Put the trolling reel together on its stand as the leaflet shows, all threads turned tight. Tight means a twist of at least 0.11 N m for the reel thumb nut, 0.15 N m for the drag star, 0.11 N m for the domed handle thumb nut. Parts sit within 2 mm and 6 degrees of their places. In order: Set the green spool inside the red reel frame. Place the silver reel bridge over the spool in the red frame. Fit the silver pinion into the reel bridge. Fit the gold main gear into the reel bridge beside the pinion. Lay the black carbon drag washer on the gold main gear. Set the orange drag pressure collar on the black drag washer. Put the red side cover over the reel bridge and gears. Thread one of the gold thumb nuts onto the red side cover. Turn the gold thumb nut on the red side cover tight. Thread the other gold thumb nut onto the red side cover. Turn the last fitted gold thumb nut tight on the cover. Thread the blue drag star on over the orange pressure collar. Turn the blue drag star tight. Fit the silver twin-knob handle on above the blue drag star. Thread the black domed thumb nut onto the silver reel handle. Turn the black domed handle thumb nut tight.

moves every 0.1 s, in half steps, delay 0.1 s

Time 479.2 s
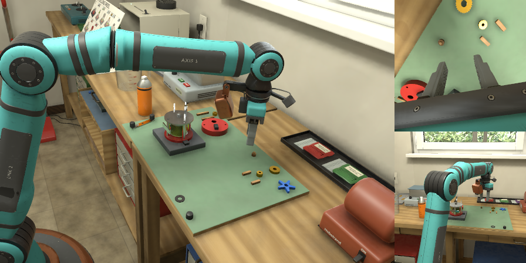C532 R550637458499600501486501401046

R583560458
R553548473
R524528487
R509514495
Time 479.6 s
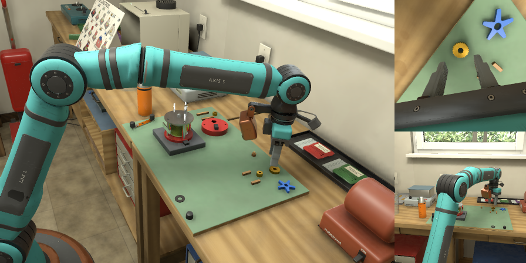C532 R565647451499600501486500401046

hold
hold
hold
hold
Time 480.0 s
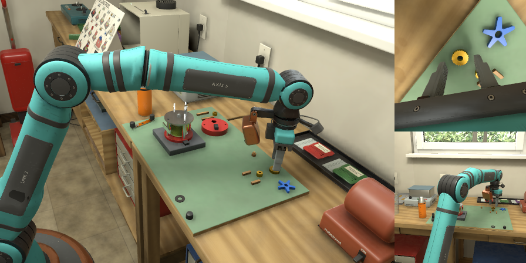C532 R567649450500600500486500401046

R498510500
R498524500
R498532500
R498532498
R498520498
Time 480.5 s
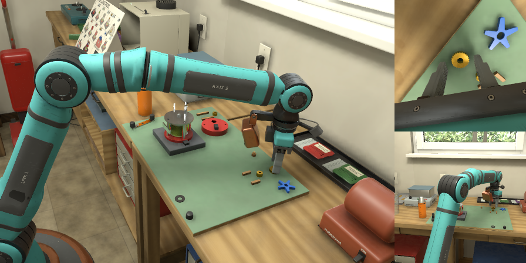C532 R567652450499600500486500401046

R498510498500500498460
R498502500500500498460
R498498500500500500460
R498498500500500500490
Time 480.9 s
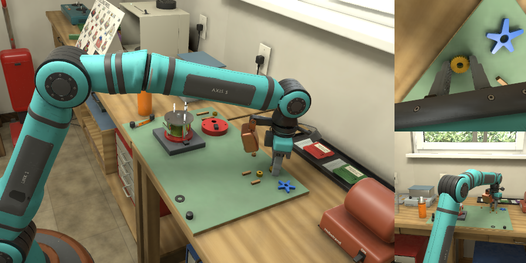C532 R567655450500600500486500401028

R498496500500500500490
R494488501500500500490
R489476506
R468458517500496500500
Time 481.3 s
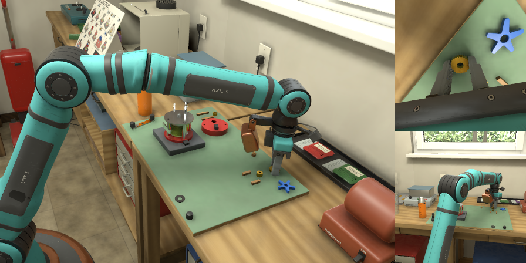C532 R567655450500600500486500401028

R442442530500492500500
R411430546500488500500
R388424558500484500500
R374420568500482500500
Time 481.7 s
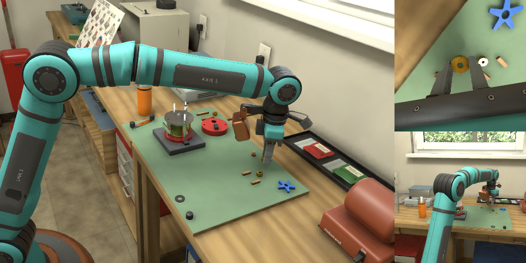C532 R558647455500600500490500400028

R367422570500480500500
R366422570500480500500
R366424571500480500500
R366424571500482500500
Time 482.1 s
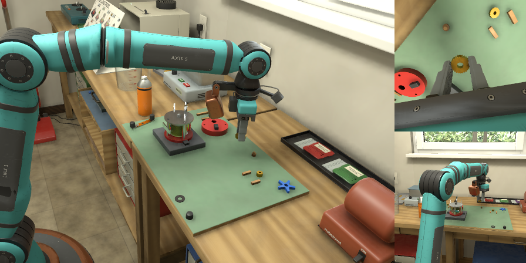C532 R539635466500600500501500400028

R365424571500482500500
R365424572502482500500
R365428571502482502500
R373442567502482502500
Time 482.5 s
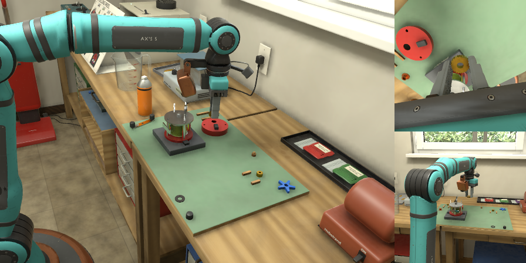C532 R518624477501600500510500401028

R386458559500484502500
R415482545
R443502529500494500500
R469508515
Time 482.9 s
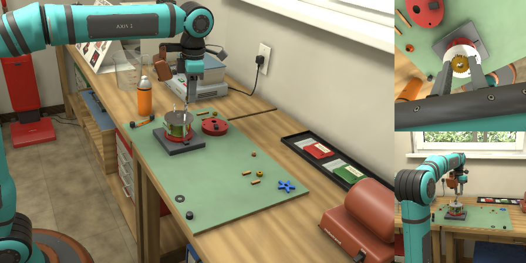C532 R501618486500600500518499402028

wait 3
R498498500
hold
R498500500
R498504500
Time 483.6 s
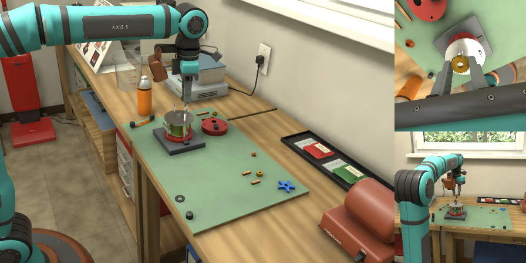C532 R499620487500600500519500402028

R498512500
R498524500
R498536500
R498552500
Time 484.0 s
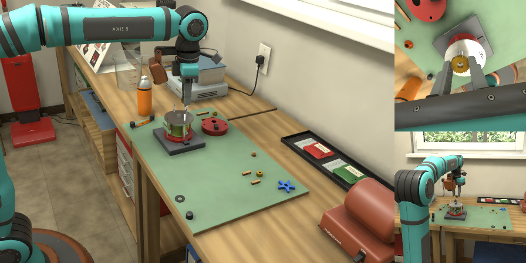C532 R500622487500600500519500402028

R496562499
R498556500
R496544499
hold
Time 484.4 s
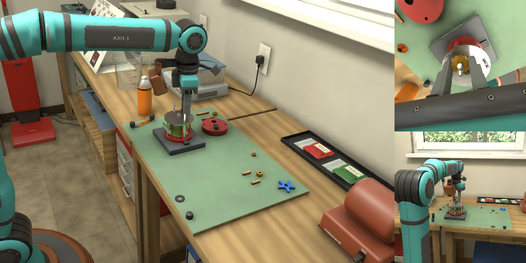C532 R500631487500600500519500402028

hold
R498502500
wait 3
R498498500500500500510
hold
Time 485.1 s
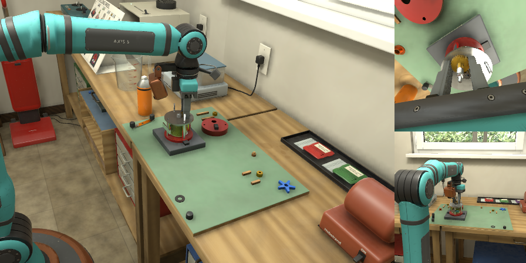C532 R499633487500600500519500402028

hold
hold
R498496500
R498482500
R498462500
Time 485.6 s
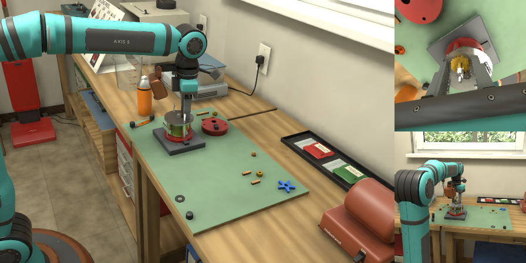C532 R500633487500600500519500402038

R497426493500502500500
R498398481500504500504
R497398453500512500500
R496418420500518500500
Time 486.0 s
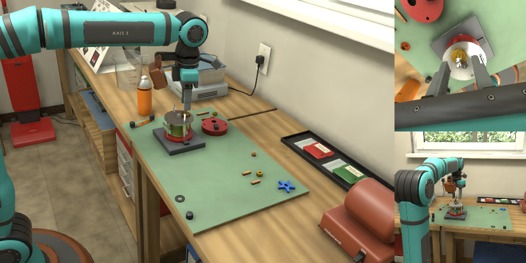C532 R500621485500600500517500401042

R497466386500526500500
R498512360500530500500
R499550347500534500500
R497572341500534500500
